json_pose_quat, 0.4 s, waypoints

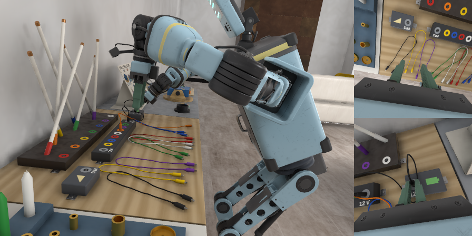R 606 -273 65, 65 0 -76, 0 -100 0, 12. L 476 352 245, 9 1 -100, 0 -100 -1, 42. Base. Camera 326 1101 421, 4 -96 -27, -99 -7 9
{"right": {"position": [0.606, -0.273, 0.065], "rotation": [0.002, -0.938, -0.001, -0.346], "gripper": 0.012}, "left": {"position": [0.476, 0.352, 0.245], "rotation": [0.004, -0.999, 0.000, -0.044], "gripper": 0.042}, "base": [0.000, 0.000, 0.000]}

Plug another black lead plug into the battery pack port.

{"right": {"position": [0.607, -0.273, 0.046], "rotation": [0.001, -0.938, -0.001, -0.347], "gripper": 0.001}}
